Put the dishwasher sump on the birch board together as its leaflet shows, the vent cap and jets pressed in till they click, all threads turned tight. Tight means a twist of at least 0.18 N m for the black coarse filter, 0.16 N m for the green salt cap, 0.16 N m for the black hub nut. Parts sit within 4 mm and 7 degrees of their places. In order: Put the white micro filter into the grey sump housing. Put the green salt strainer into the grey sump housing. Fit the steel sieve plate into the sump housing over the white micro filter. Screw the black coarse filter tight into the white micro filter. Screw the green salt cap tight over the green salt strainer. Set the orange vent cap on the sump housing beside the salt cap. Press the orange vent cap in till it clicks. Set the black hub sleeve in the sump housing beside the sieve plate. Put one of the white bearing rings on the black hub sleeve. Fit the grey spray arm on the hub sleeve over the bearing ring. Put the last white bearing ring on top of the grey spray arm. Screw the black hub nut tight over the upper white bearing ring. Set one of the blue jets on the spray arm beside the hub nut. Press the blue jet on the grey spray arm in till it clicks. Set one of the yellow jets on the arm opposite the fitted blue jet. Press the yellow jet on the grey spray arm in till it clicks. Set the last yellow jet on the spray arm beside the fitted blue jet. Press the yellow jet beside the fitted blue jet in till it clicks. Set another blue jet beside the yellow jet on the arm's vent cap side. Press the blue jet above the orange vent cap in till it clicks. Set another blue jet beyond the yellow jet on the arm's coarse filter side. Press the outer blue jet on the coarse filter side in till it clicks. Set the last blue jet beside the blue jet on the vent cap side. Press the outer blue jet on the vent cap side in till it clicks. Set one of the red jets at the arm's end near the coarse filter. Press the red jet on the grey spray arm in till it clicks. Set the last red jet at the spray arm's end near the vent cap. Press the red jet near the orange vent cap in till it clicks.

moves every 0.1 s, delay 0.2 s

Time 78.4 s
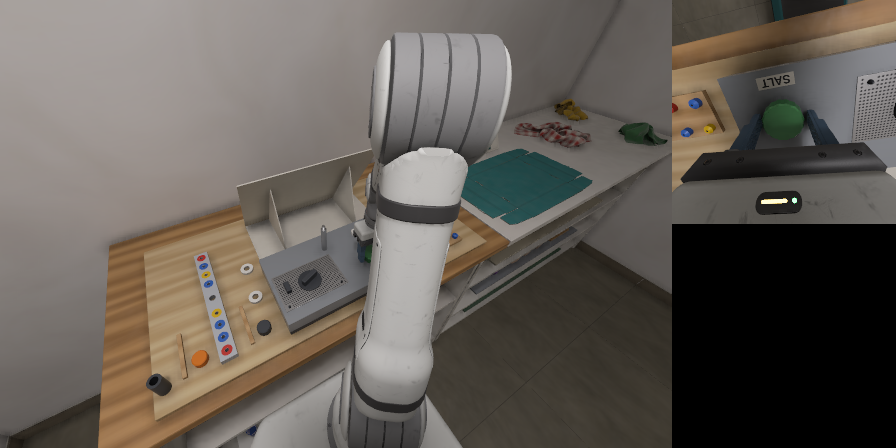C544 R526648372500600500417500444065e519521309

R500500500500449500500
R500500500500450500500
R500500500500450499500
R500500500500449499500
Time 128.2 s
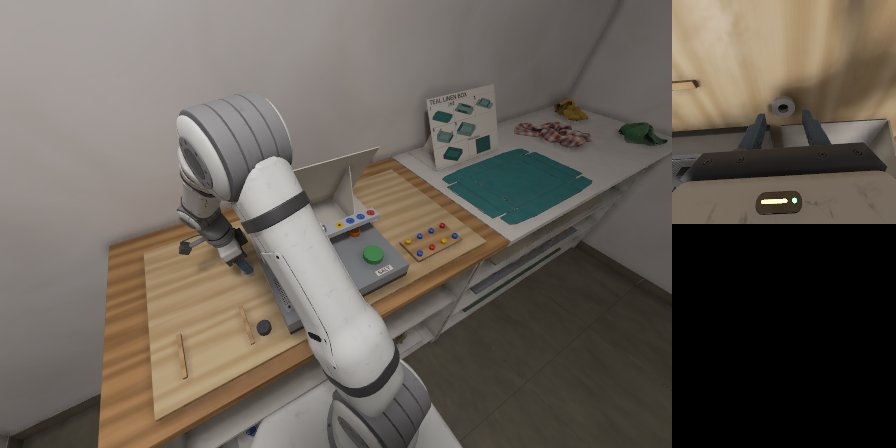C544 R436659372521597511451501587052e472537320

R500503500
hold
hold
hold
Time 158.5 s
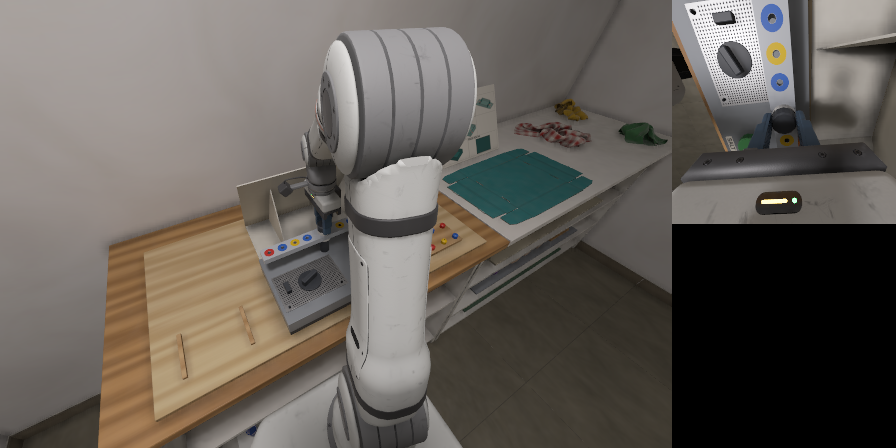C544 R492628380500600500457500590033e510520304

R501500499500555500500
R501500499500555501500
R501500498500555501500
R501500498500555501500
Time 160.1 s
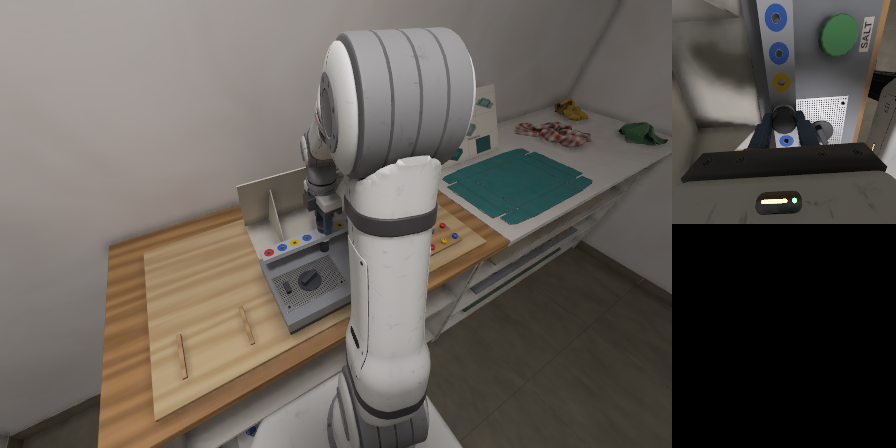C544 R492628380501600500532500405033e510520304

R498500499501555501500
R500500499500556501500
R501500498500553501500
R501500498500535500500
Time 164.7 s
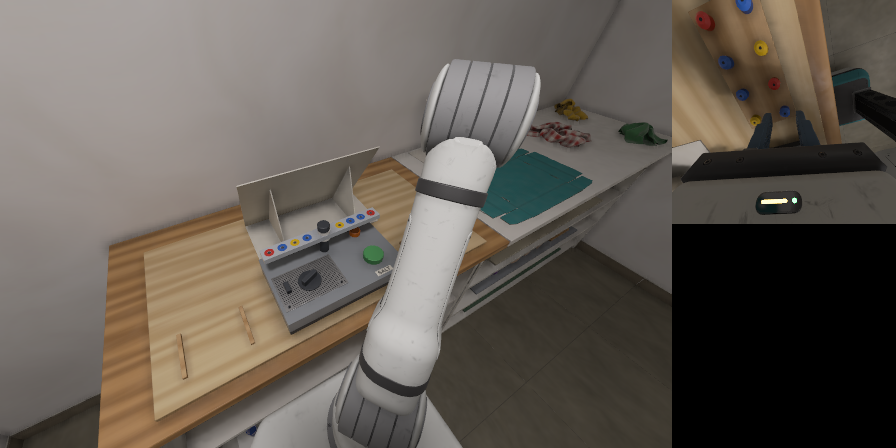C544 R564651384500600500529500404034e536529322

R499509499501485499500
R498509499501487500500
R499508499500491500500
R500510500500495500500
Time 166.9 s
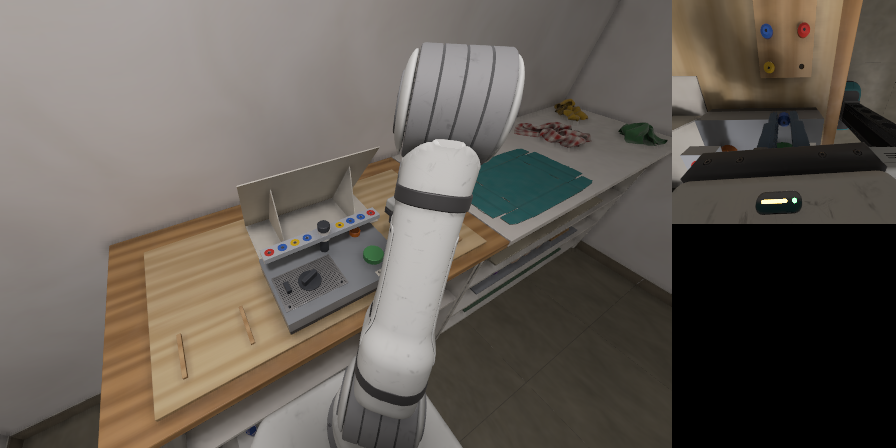C544 R543643382500600501555500416017e525523314

R452477491500499501500
R452478489500499501500
R451479486
R451480486
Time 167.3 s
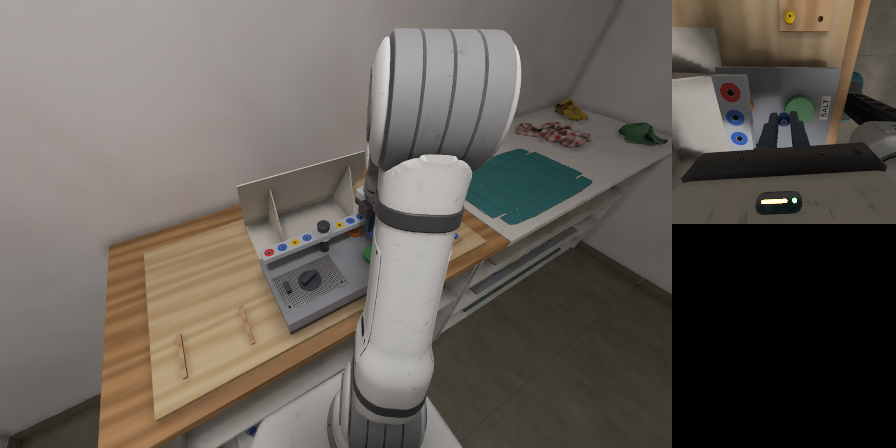C544 R520631379500600501557501418017e516519301

R451481486
R452483487499502501500
R454490493499504501500
R458496500500505501500
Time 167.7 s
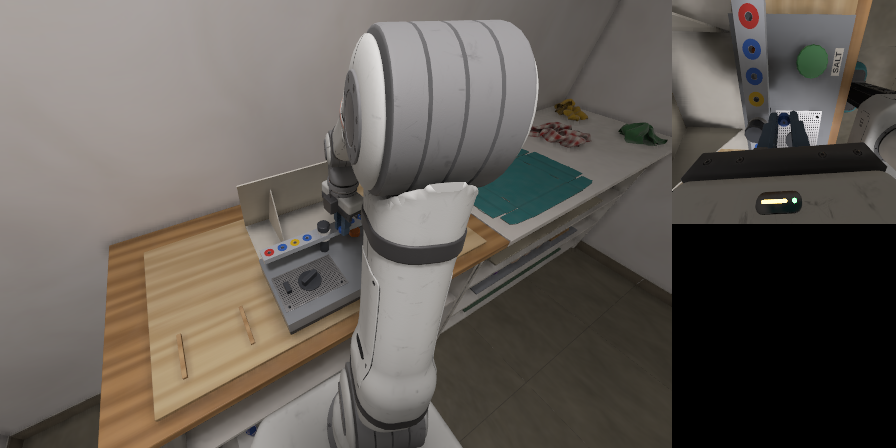C544 R501624373500600501557500418017e513518294

R469501505500505501500
R480503505500504501500
R489503504500503500500
R494502503500502500500
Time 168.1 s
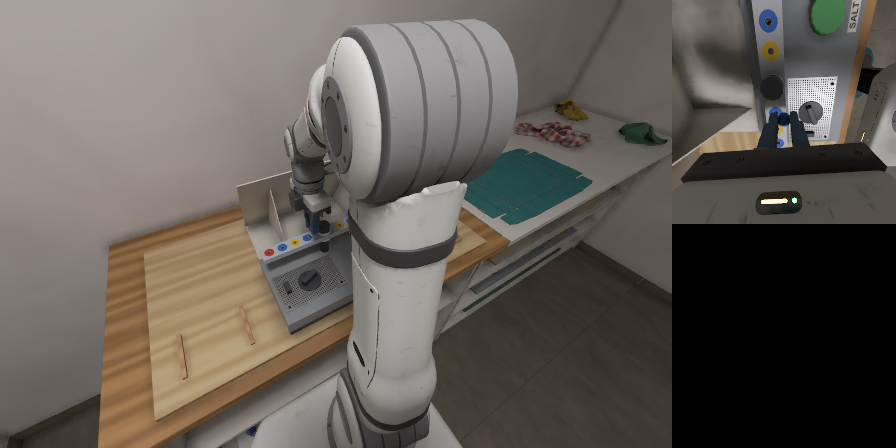C544 R483621373500600500551500414017e510518296

R497501502
R498501501
hold
hold
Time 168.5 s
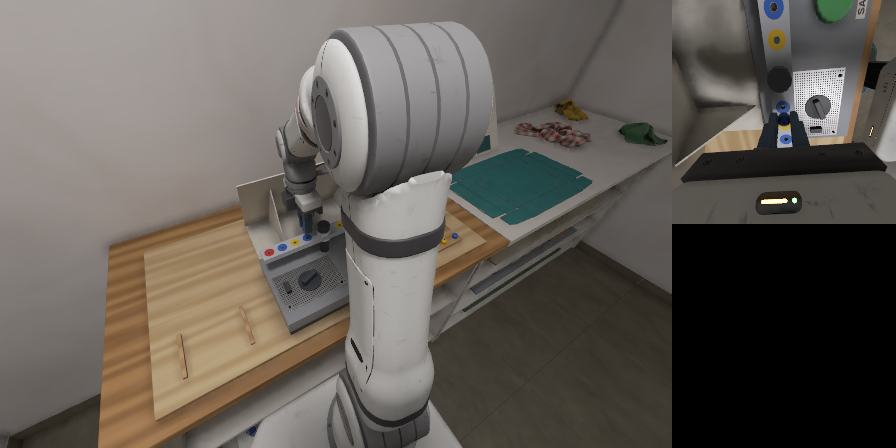C544 R481622374500600500549500413017e509518297

hold
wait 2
R501507501
R502514502
R502515502500501499500
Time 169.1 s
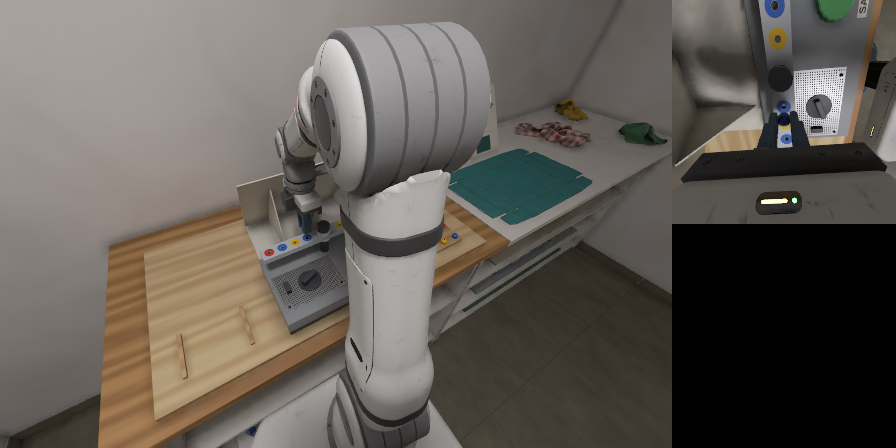C544 R480623374500600500549500413017e509519298

R501512500
R501510499
R501509500
hold
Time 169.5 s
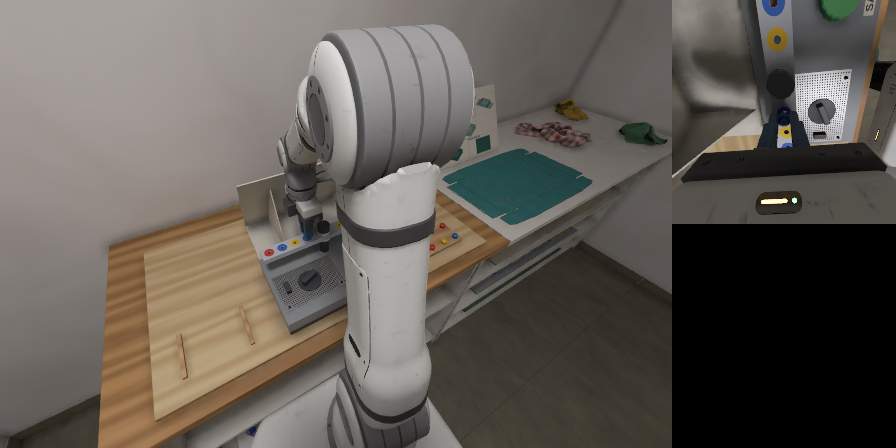C544 R481629374501600500548500413017e507519301

R500501500500500500510
R500500500500500500506
R500500500
hold
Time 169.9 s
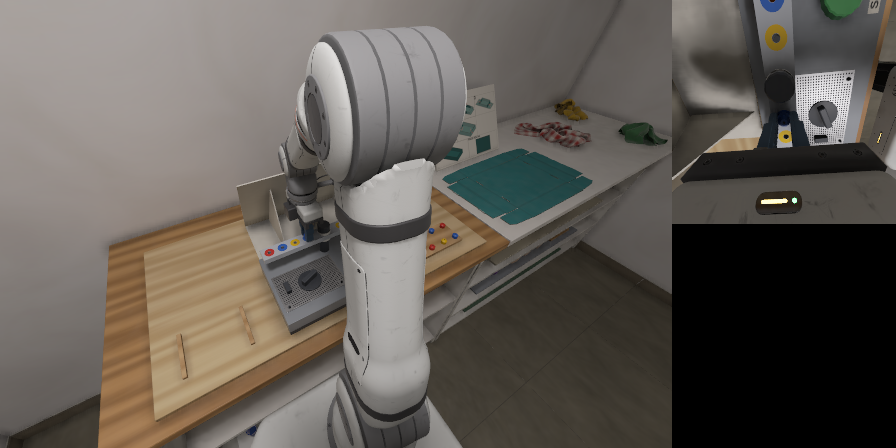C544 R481630374501600500548500413017e507520302

R500498500
R500492500
R500487500
R500490499
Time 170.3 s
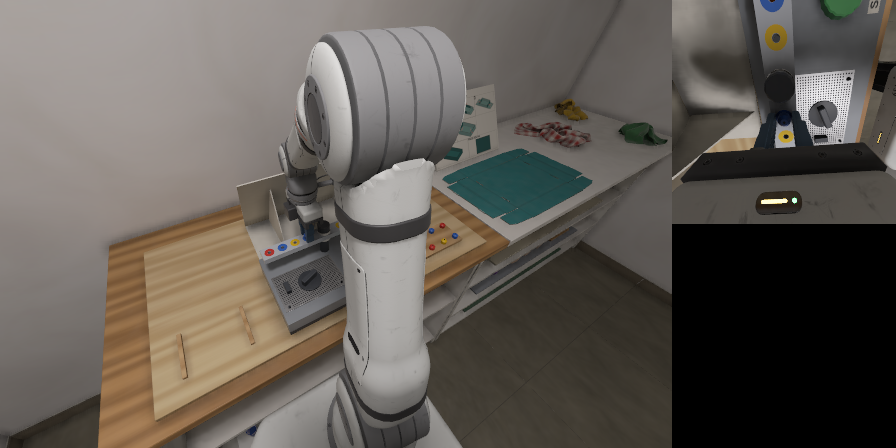C544 R481630374501600500548500413023e507520302

R500496499
hold
R500500501500500500485
hold
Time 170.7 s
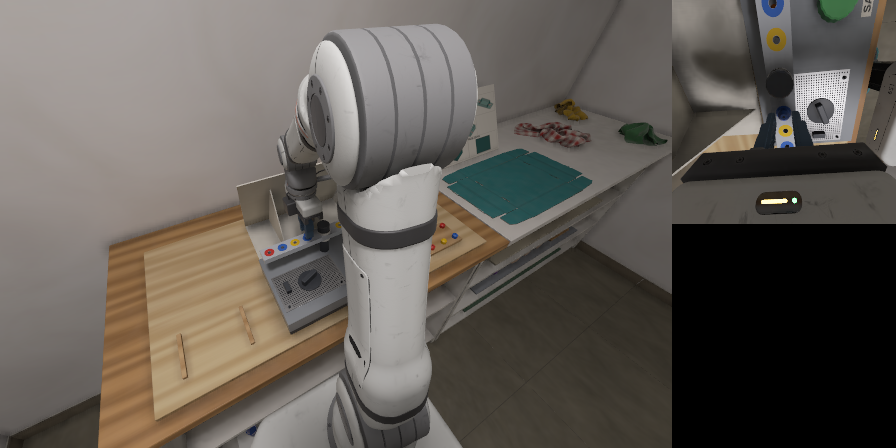C544 R481627374501600500548500413023e508519300

hold
hold
hold
hold
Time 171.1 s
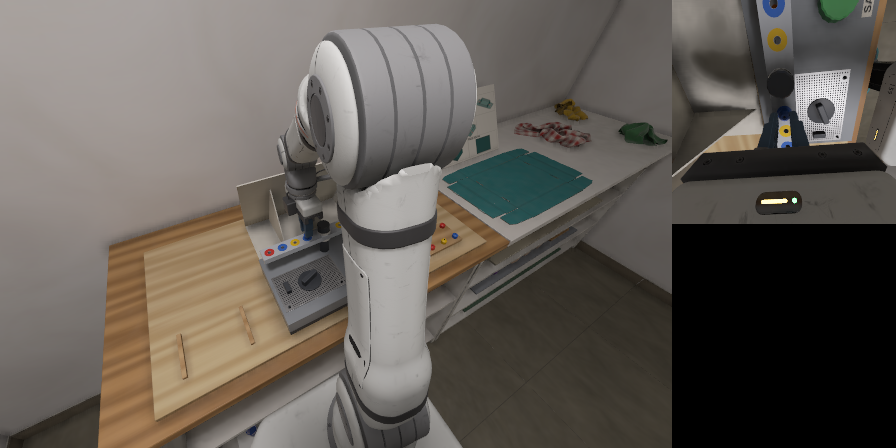C544 R481627374501600500548500413011e508519300

hold
R500502499501500499500
R500505499502500497500
R499507499503500496500
R499508500502500496500
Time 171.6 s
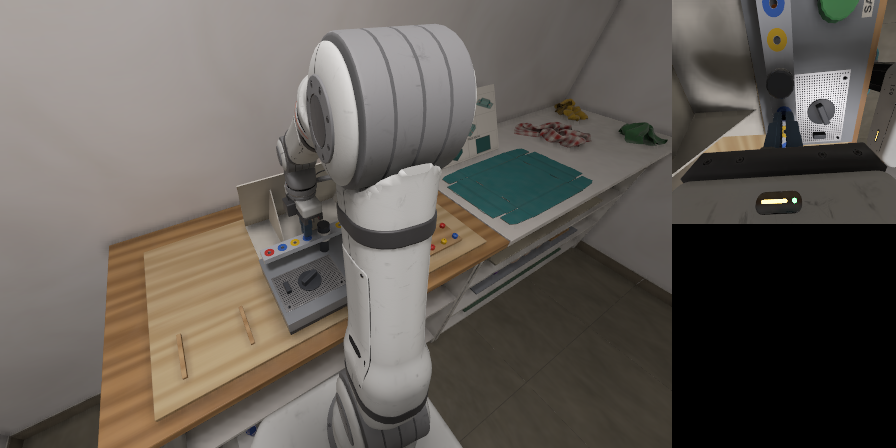C544 R481627374502600501549500413005e508519300

R500513500502500497500
R500518501501500497500
R500518500
hold
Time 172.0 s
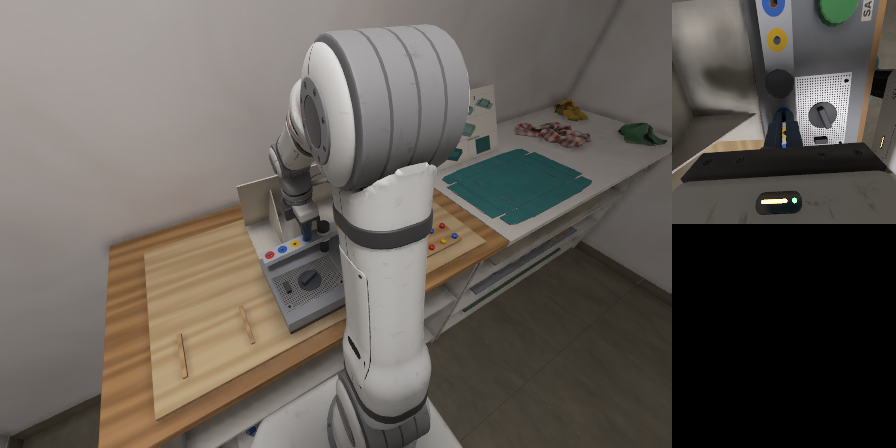C543 R481629375507600506548501413005e506519301

R501518500
R501517500
R501509501497500503500
R501501501495500505500
R501495500496500505500
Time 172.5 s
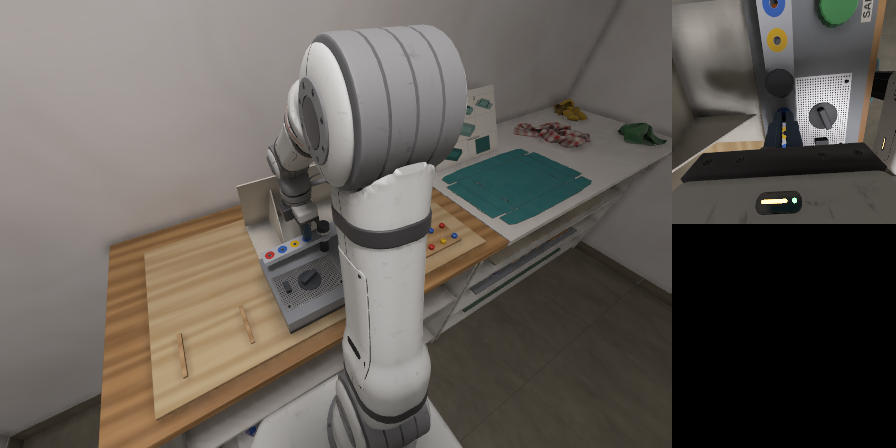C543 R481629375507600506549501413005e507519301

R500490500498499504500
R500488500
R501490500
R500493500
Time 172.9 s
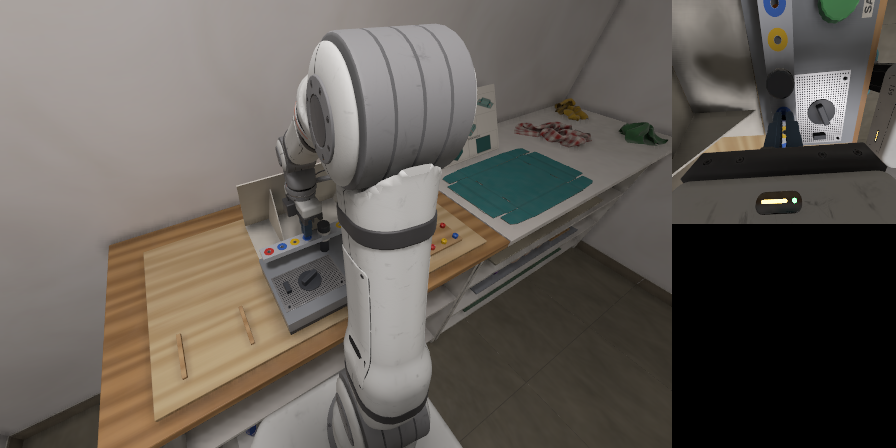C544 R481626374501600501549500413005e508519299

R500496500
R500498500
hold
hold
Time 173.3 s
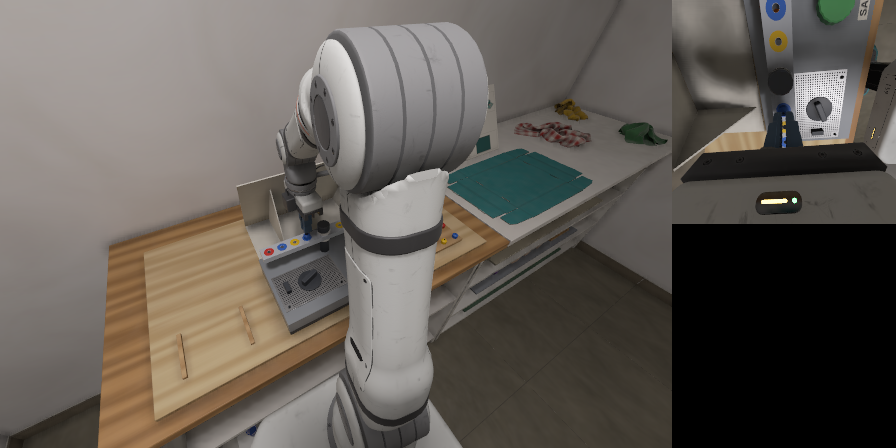C544 R481623374501600501549500413005e509519298

hold
R511494504500501500529
R525489509
R539489511500499500500
R547494511500496500500
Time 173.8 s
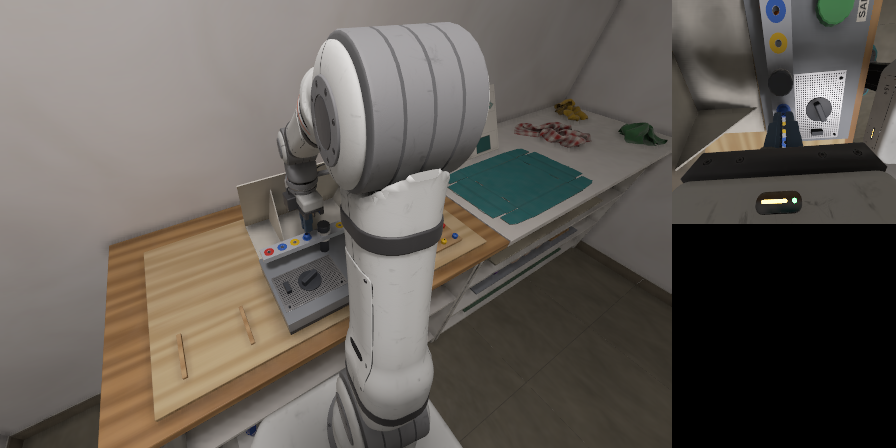C544 R485621375501600501548500413005e510518297

R551502510500492500500
R552510508500489499500
R552516505500489499500
R551519503500490499500
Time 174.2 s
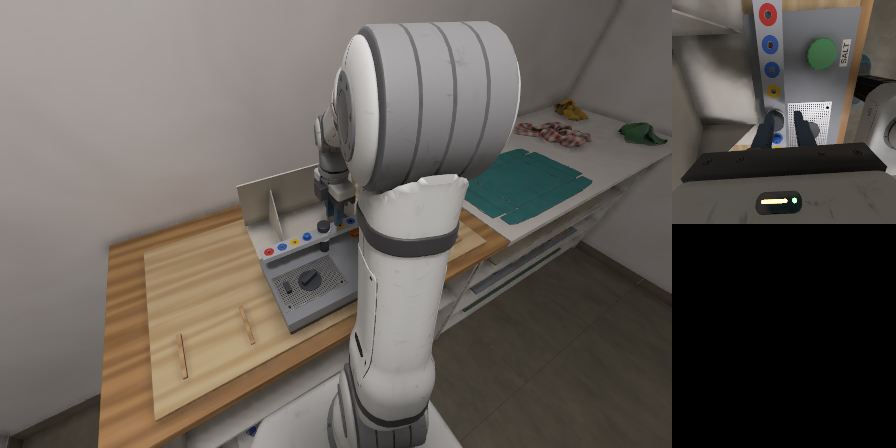C544 R502620379500600500554501416033e513518297

R551521502500491499500
R550523502500492499500
R548525505500491500500
R547526509500490500500
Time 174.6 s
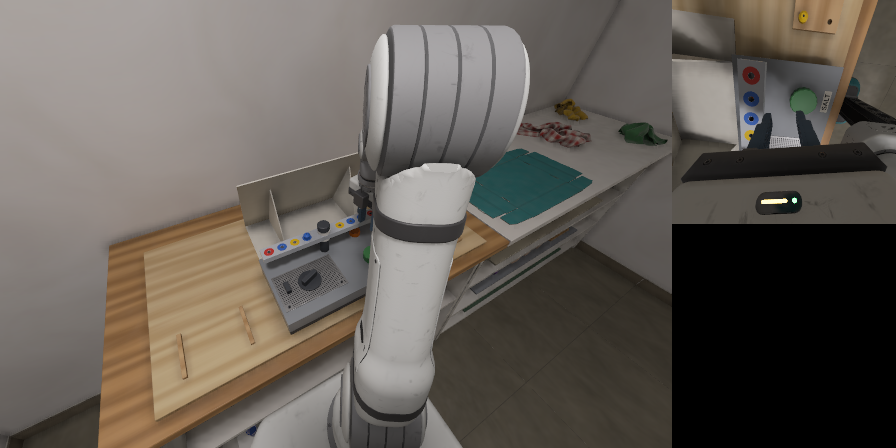C544 R524627381500600500566501425034e518519302

R544529515500489499500
R539530520500489499500
R532529523500489499500
R526525522500490499500
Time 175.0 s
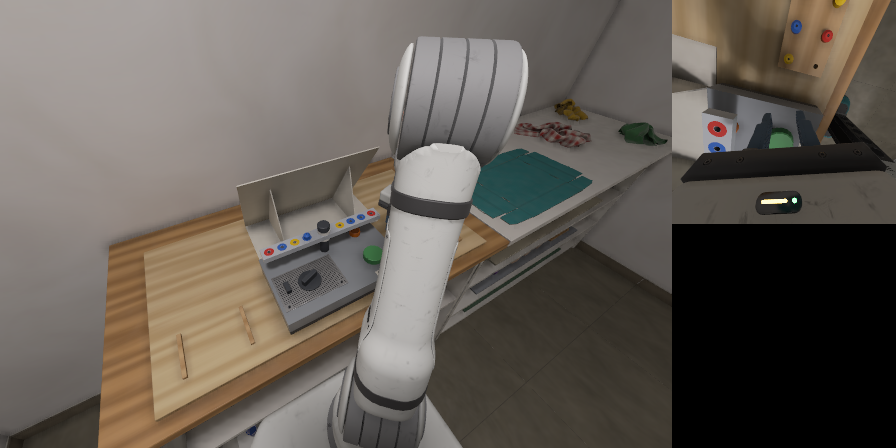C544 R543638385499600500576501435034e525523313

R518518517500493499500
R510511511500496499500
R505506506
R503503503501498500500
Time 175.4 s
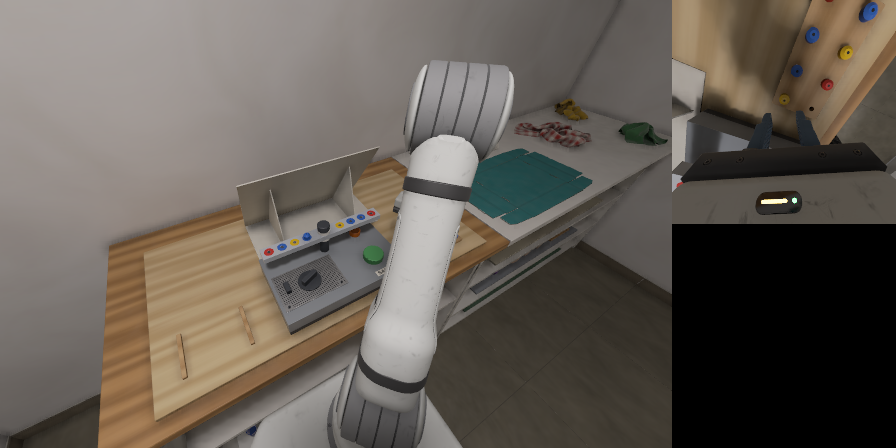C544 R555649393499600500584500446034e532530326

R502502502
R501501501
hold
hold
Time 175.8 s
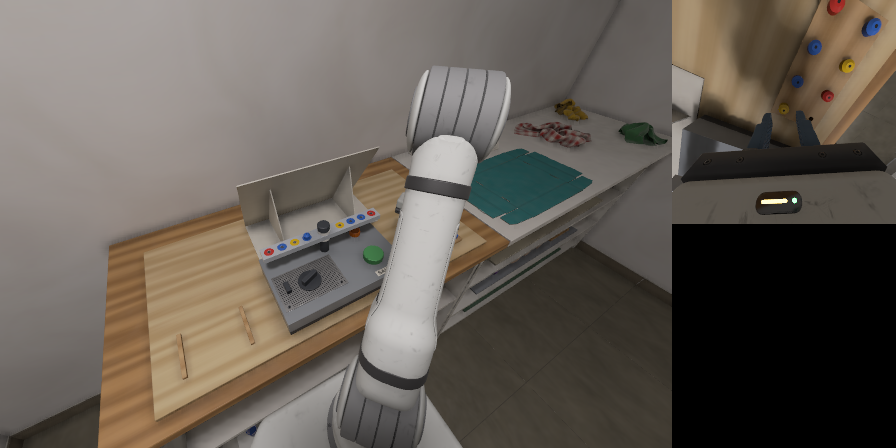C544 R557651395500600500586501449034e534532329

hold
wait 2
R501509501
R501518501499500500500
R500521501
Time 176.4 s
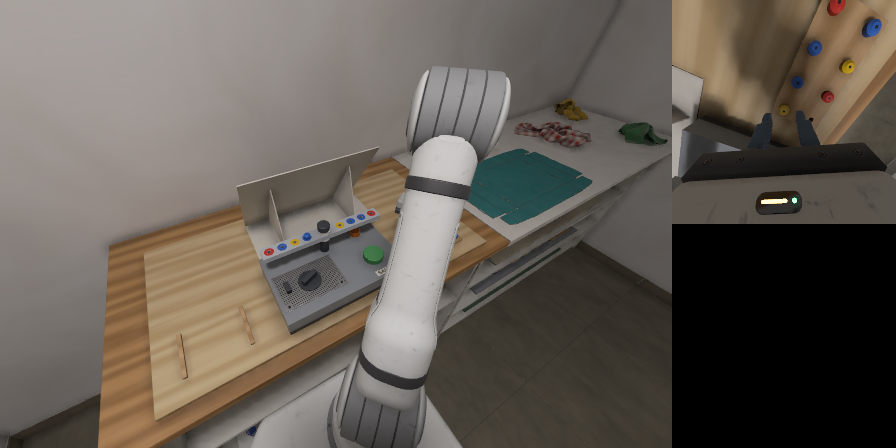C544 R557652396500600501586501449034e534532330

R500517500500500500474
R500510499
hold
hold
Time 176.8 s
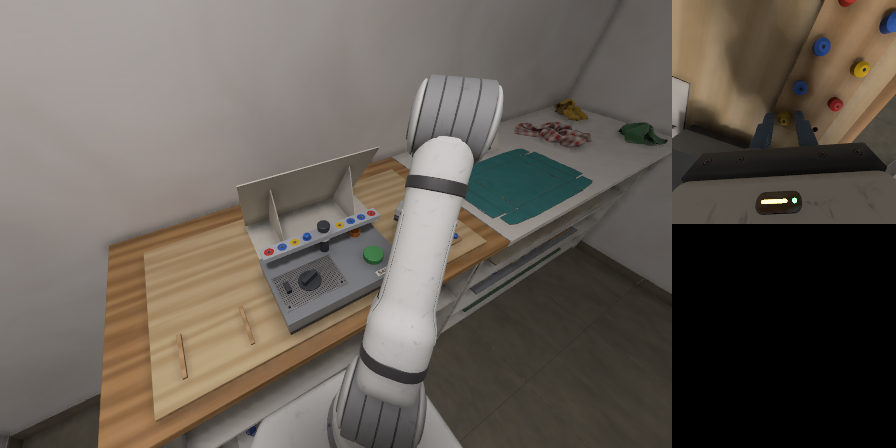C544 R557659396500600500586500449026e535535333

hold
hold
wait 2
R500487500
R499472500
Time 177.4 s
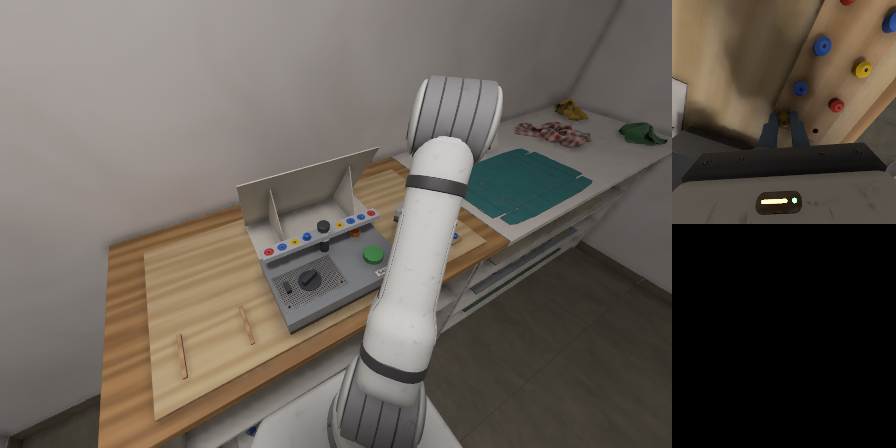C544 R557659396500600500586500449017e535535334

R494459498
R489453498
R480452497
R472457495
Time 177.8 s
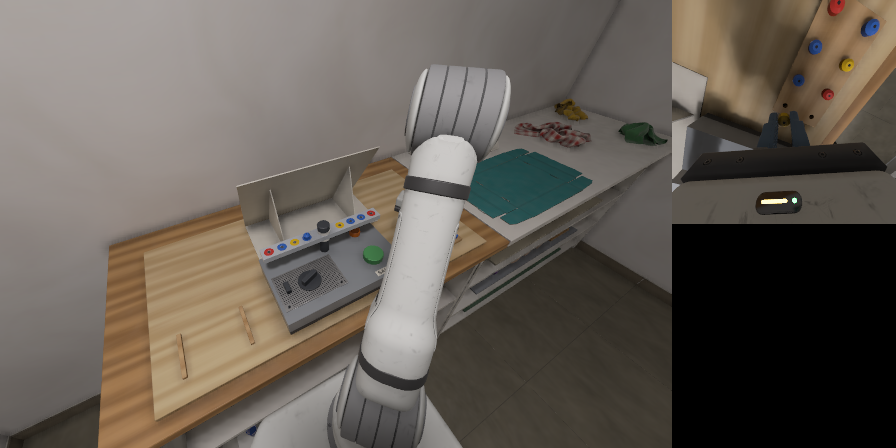C544 R555646395500600500586500449017e533531328

R463465493
R456474492
R451482491
R449488491
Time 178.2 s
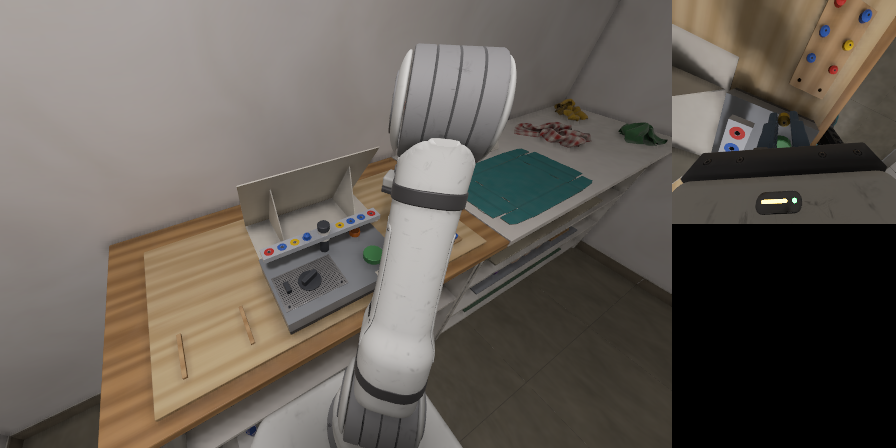C544 R542629393500600500586500449017e525524316

R448492491500501501500
R449494491
R454495491
R461496493
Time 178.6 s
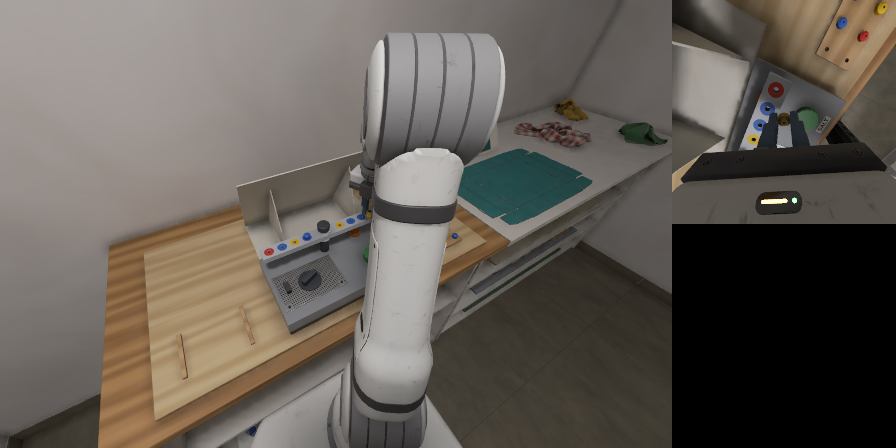C544 R518624389500600500585500448017e516521307

R473497496
R483498497
R491499498
R495499499
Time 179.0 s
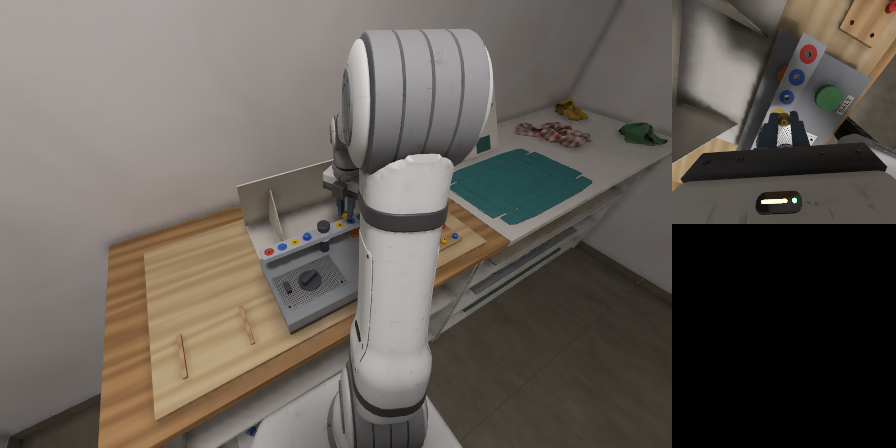C544 R506623387500600500585500448017e514520305

R497499500
R497500500
hold
R500500500
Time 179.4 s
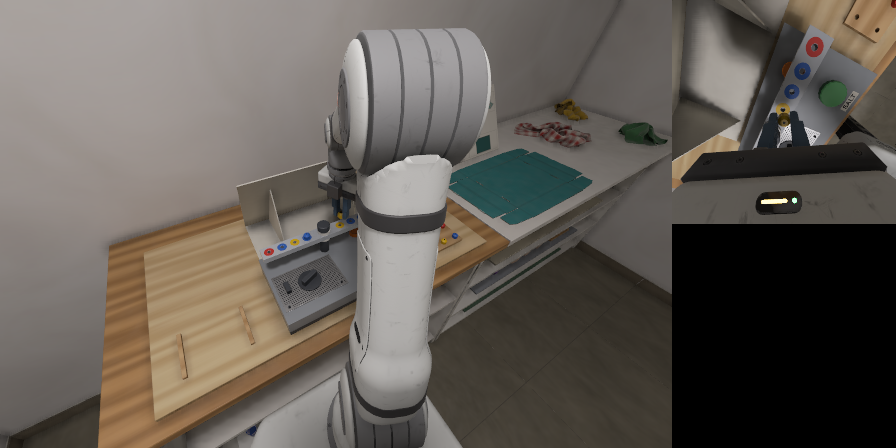C544 R503622386500600500585500448017e513520305

hold
hold
hold
R499507500
R499514500501500500500
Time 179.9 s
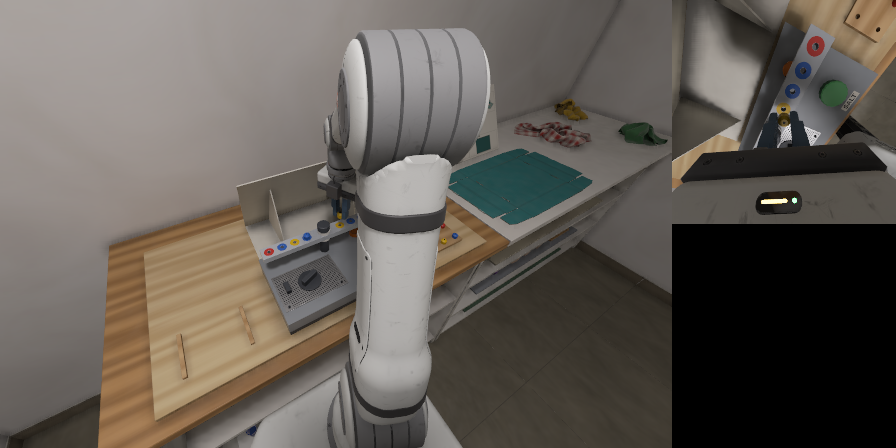C544 R503622386500600500585500448017e513520305

R499515500
R500511500
R500509500
R500509500
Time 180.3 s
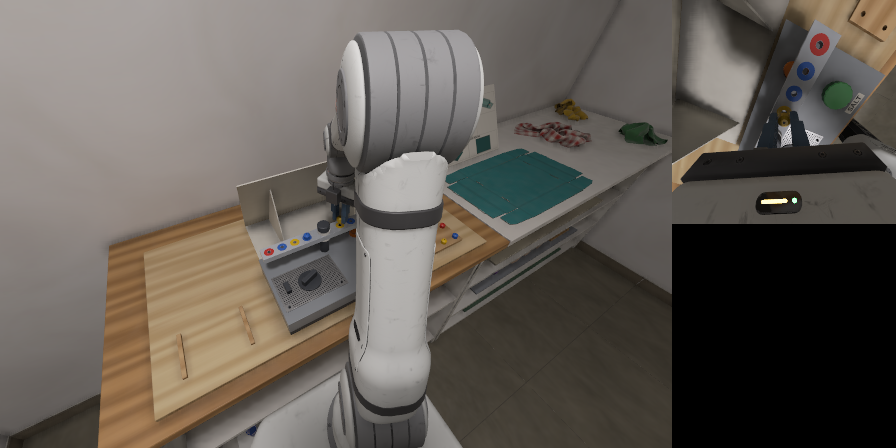C544 R503627386500600501585500448017e512521307

hold
R500501500500500499510
R500500500500500499506
hold
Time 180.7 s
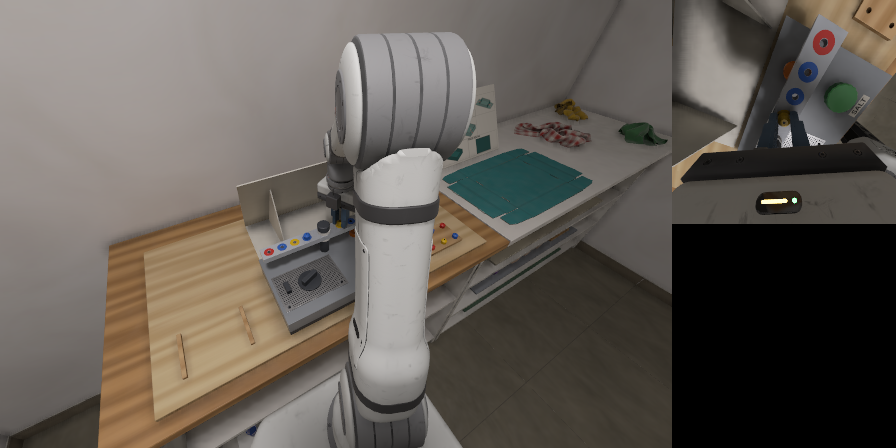C544 R503630386500600501585500448017e512521308

hold
R500498500
R500492500
R500487500
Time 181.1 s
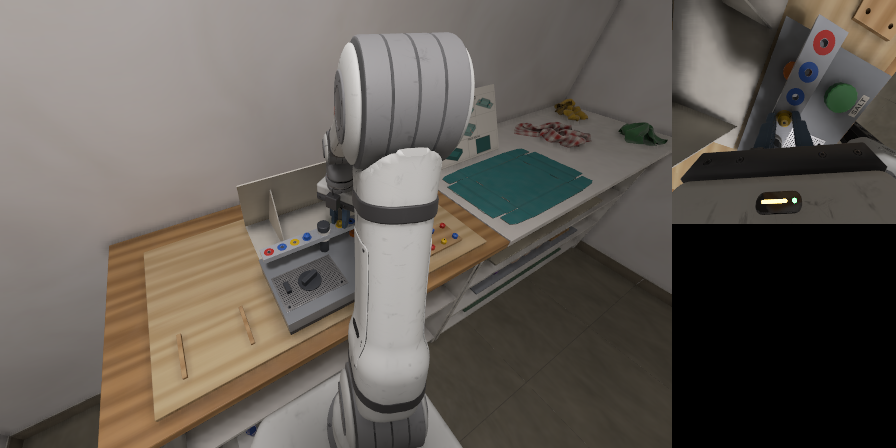C544 R503630386501600501585500448023e512521309

R500490499
R500496500
hold
hold
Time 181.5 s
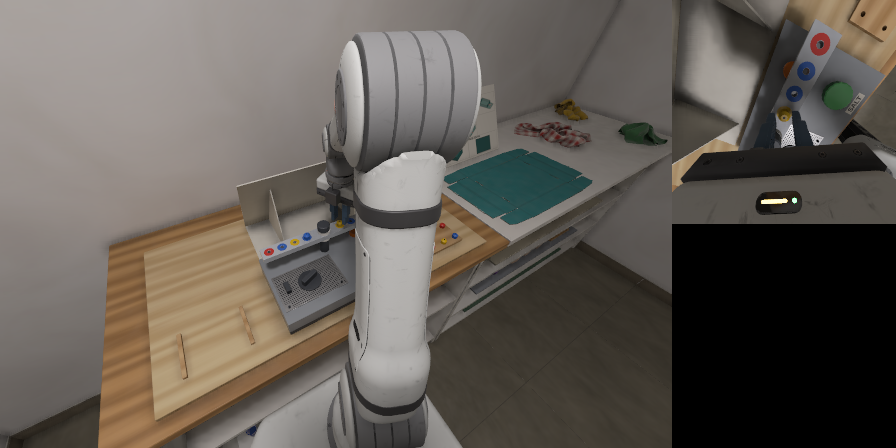C544 R503627386501600501585500448023e512521307

R501499500500500500485
hold
R500500500
hold
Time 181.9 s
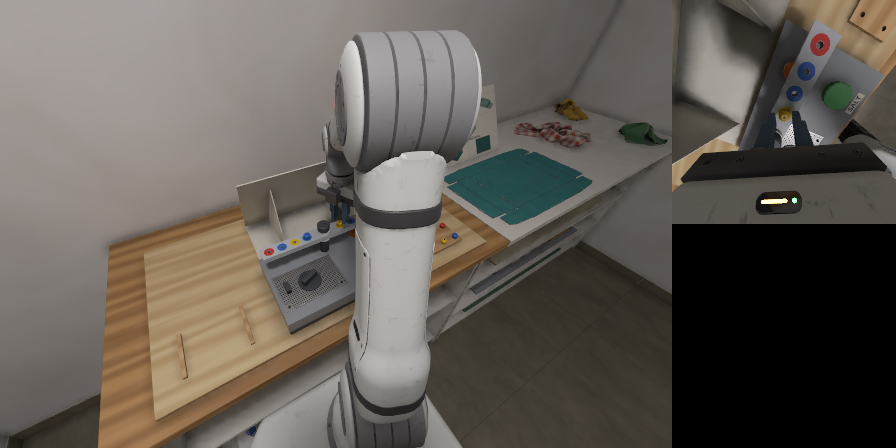C544 R503626386501600501585500448023e512521307

R500501499500500501500
R500503500500500502500
R500505500499500503500
R500507500498500504500
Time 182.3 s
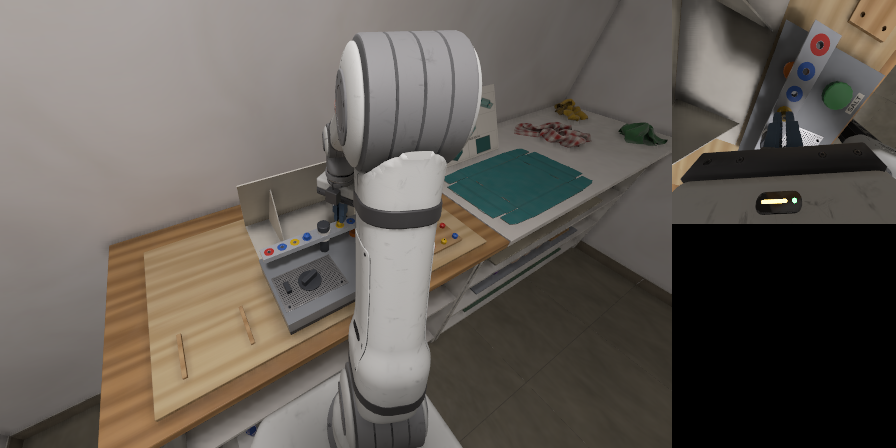C544 R503627386500600501585501448005e513521307

R501508500497500504500
R500513500497500503500
R500518500498500502500
R500518500
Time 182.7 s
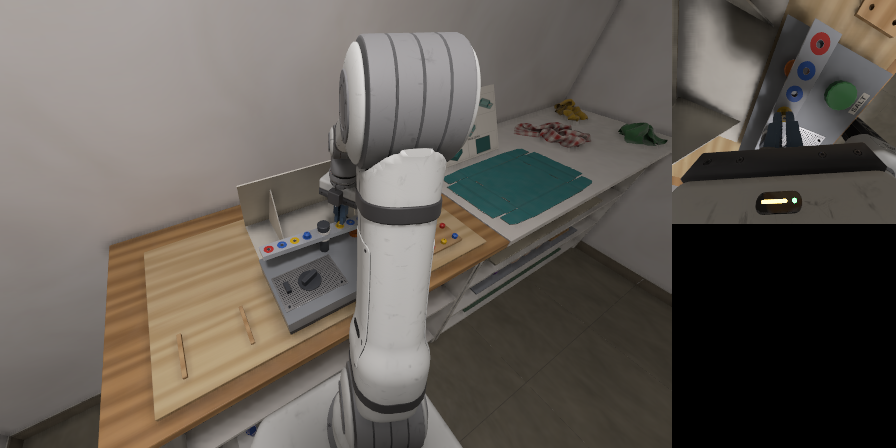C544 R503628387495600498585504448005e513521309

hold
hold
R500516499
R499509499500500497500
